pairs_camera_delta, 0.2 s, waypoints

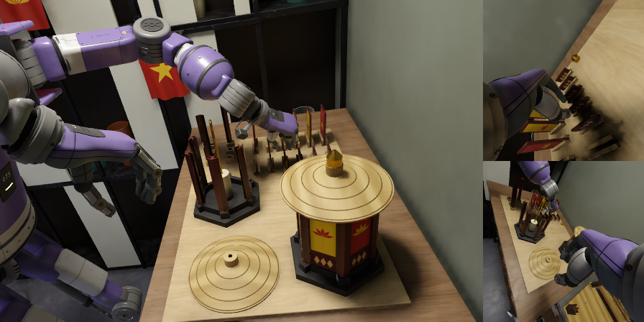R -165 53 479, 15 83 54, 76 -45 47, 34, tips 15 22 124, 21 72 125, 4 71 125, -12 72 122. L 118 -38 936, 13 56 82, -99 12 8, 8, tips 15 -31 125, 15 -63 126, 7 -43 74, -10 -40 66. Base. Camera 564, -15 -83 -54

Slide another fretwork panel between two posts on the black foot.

R: position x=+0 y=+0 z=+0 grip=+1 thumb thumb_x=+0 thumb_y=+0 thumb_z=+0 index index_x=+0 index_y=+0 index_z=+0 middle middle_x=+0 middle_y=+0 middle_z=+0 ring ring_x=+0 ring_y=+0 ring_z=+0 | L: position x=+1 y=+9 z=+5 rotation rx=-0.1 ry=+0.2 rz=-0.2 grip=+1 thumb thumb_x=+0 thumb_y=+0 thumb_z=+0 index index_x=+0 index_y=+0 index_z=+0 middle middle_x=+0 middle_y=+0 middle_z=+0 ring ring_x=+0 ring_y=+0 ring_z=-1 | base forward=+0 left=+0 turn_left=+0.0
